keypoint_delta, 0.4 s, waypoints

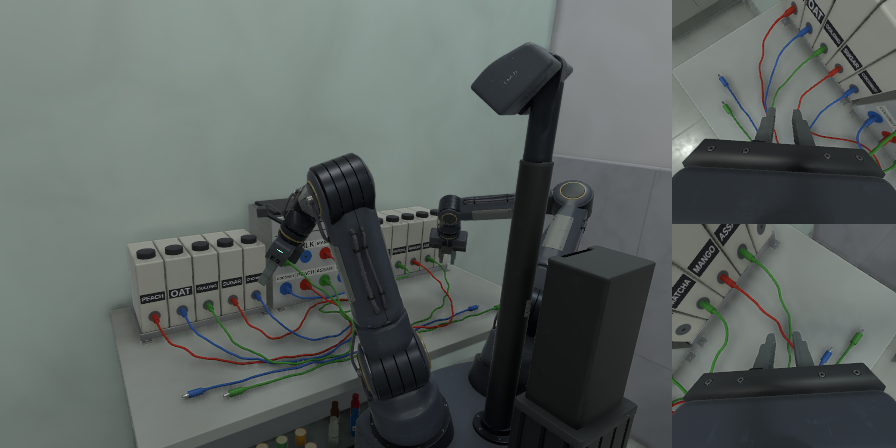R 375 488 1324, 16 86 48, 95 0 -32, 24. L -161 419 980, -50 86 9, 16 0 99, 24. Base. Camera 632, 1 27 96, 100 -3 0

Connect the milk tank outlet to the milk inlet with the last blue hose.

R499507448554500488534500455 L436511422484501445523501448 B500500500
